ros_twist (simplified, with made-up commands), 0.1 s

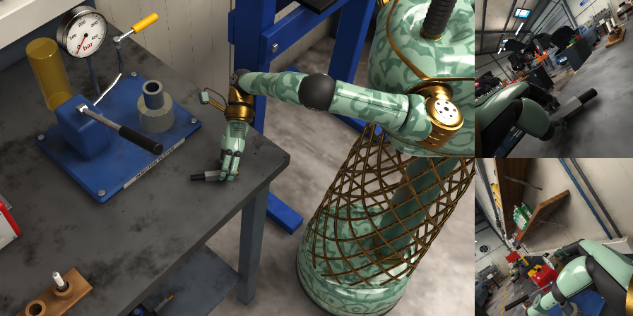R 433 -145 366, 29 95 -8, 96 -28 9, 81, tips 13 -10 103, 18 89 104, 3 90 105. L 472 158 13, 25 39 -89, 12 -92 -38, 15, tips 16 -29 102, 20 -57 105, 5 -57 105. Camera 490 827 1011, -4 -58 -82, -100 4 2

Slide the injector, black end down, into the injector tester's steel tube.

right_twist: {linear: {x: 0.000, y: -0.001, z: 0.000}, angular: {x: 0.00, y: 0.00, z: 0.00}}
right_gripper: {position: 0.081}
right_thumb: {thumb_x: 0.000, thumb_y: 0.000, thumb_z: 0.000}
right_index: {index_x: 0.000, index_y: 0.000, index_z: 0.000}
right_middle: {middle_x: 0.000, middle_y: 0.000, middle_z: 0.000}
left_twist: {linear: {x: 0.000, y: -0.002, z: 0.012}, angular: {x: 0.00, y: 0.00, z: 0.00}}
left_gripper: {position: 0.000}
left_thumb: {thumb_x: 0.000, thumb_y: 0.000, thumb_z: 0.000}
left_index: {index_x: 0.000, index_y: 0.000, index_z: 0.000}
left_middle: {middle_x: 0.000, middle_y: 0.000, middle_z: 0.000}
